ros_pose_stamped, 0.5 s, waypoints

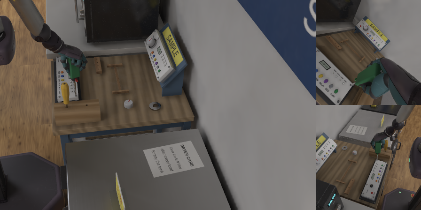R 379 -75 197, 0 0 -100, 99 15 0, 35, tips 12 22 124, 25 71 125, 7 73 125, -10 43 56, -22 42 51. Base. Camera 297 -1507 1209, 24 72 -65, 96 -27 5
pose: {position: {x: 0.3790, y: -0.0754, z: 0.1972}, orientation: {x: 0.653, y: 0.757, z: 0.002, w: 0.001}}
gripper: {position: 0.0354}
thumb: {thumb_x: 0.0117, thumb_y: 0.0216, thumb_z: 0.1236}
index: {index_x: 0.0253, index_y: 0.0707, index_z: 0.1252}
middle: {middle_x: 0.0073, middle_y: 0.0733, middle_z: 0.1252}
ring: {ring_x: -0.0105, ring_y: 0.0434, ring_z: 0.0557}
little: {little_x: -0.0220, little_y: 0.0417, little_z: 0.0507}
base: {forward: 0.0000, left: 0.0000, turn_left: 0.000}

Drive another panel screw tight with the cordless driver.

pose: {position: {x: 0.3804, y: -0.0779, z: 0.2032}, orientation: {x: 0.586, y: 0.811, z: 0.001, w: 0.001}}
gripper: {position: 0.0207}
thumb: {thumb_x: 0.0267, thumb_y: 0.0605, thumb_z: 0.1077}
index: {index_x: 0.0218, index_y: 0.0516, index_z: 0.1199}
middle: {middle_x: 0.0052, middle_y: 0.0503, middle_z: 0.1171}
ring: {ring_x: -0.0106, ring_y: 0.0422, ring_z: 0.0562}
little: {little_x: -0.0212, little_y: 0.0408, little_z: 0.0513}
base: {forward: 0.0004, left: 0.0005, turn_left: 0.000}
